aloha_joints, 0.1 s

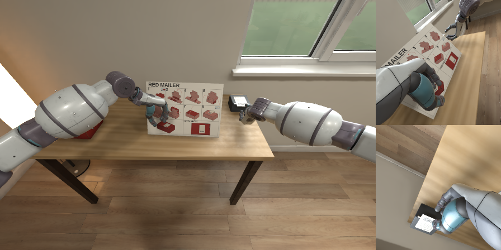R joints 93 51 -84 88 38 -47 -115, 932 -355 874, 99 -9 -14, -13 9 -99, 25, tips 22 35 153, 30 81 154, 6 81 154. L joints 84 46 -57 101 73 -67 2, 753 143 935, -7 -3 -100, -71 71 3, 31, tips 21 -32 153, 30 -83 154, 5 -83 154. Torso joints 449. Base. Head 0 43. Camera 214 0 1411, 73 0 -68, 0 -100 0
[1.461, 0.805, -0.986, 1.764, 1.266, -1.168, 0.041, 0.26, 0.021, -0.032, 0.153, 0.030, -0.083, 0.154, 0.005, -0.083, 0.154, 1.623, 0.893, -1.464, 1.544, 0.655, -0.817, -2.010, 0.21, 0.022, 0.035, 0.153, 0.030, 0.081, 0.154, 0.006, 0.081, 0.154, 0.449, 0.000, 0.000, 0.000, 0.000, 0.751]

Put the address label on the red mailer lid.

[1.460, 0.805, -0.986, 1.764, 1.267, -1.168, 0.041, 0.26, 0.021, -0.032, 0.153, 0.030, -0.083, 0.154, 0.005, -0.083, 0.154, 1.601, 0.886, -1.486, 1.484, 0.578, -0.720, -2.072, 0.22, 0.021, 0.035, 0.153, 0.030, 0.081, 0.154, 0.006, 0.081, 0.154, 0.449, 0.000, 0.000, 0.000, 0.001, 0.752]
